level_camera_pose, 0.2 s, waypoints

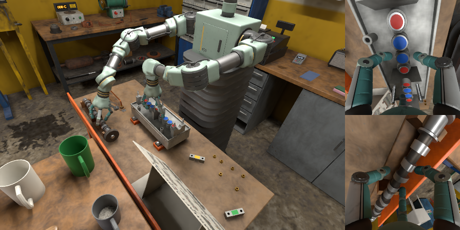R -373 723 780, -27 94 -21, -73 -34 -59, 61, tips 0 -39 146, 33 19 146, -34 19 147. L -75 660 830, 0 100 -1, 48 1 88, 106, tips 0 35 146, 31 -18 147, -98 -56 127. Base. Camera 780, 3 65 76, 100 -5 0
R407681445473594479427466441061t500500500i500500500m500500500 L481665458500600499548501588106t500500500i500500500m500500500 B500500500

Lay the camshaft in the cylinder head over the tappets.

R407681445473594479427466441053t500504500i496498500m504498500 L481665458500600499548501588107t500501500i501500501
